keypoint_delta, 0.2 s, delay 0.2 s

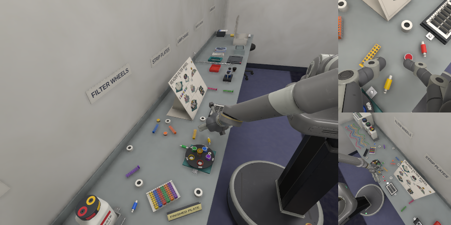R 161 665 681, -19 78 60, 95 1 30, 34, tips 0 -30 176, 30 123 158, 0 28 178, -30 124 157. Camera 744, -6 62 78, 100 9 0

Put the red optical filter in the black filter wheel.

R521530536508499508519499500t500500500i500502499m500500500r500500501
